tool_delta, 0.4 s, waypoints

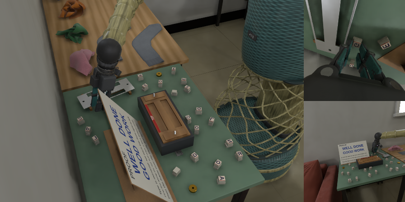R -221 782 781, -26 95 -18, 57 0 -82, 23. Camera 822, -2 70 71, 100 2 0

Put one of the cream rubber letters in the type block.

R500500500500500500477
